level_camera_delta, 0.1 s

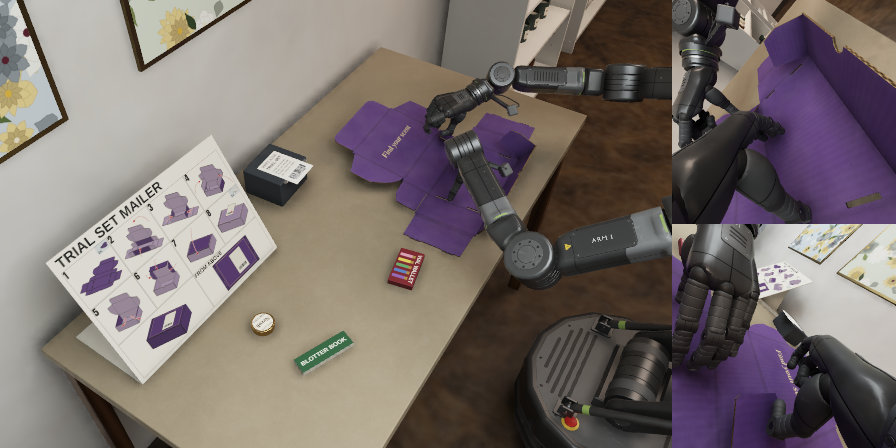R 253 1038 1305, -49 86 -11, -74 -48 -47, 27, tips 16 18 107, 16 77 108, 6 44 74, -10 40 66, -22 39 60. L 304 1074 1166, -14 99 9, -40 3 -92, 96, tips 15 12 122, 21 -101 125, 4 -106 125, -13 -107 122, -28 -104 102. Base. Camera 1089, 0 73 69, 100 0 0

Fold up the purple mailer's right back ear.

R495511496500500500501t500499500i500500500m500500500r500500500l500500500 L500514497499500499490t504494501i501510502m500500500 B500500500
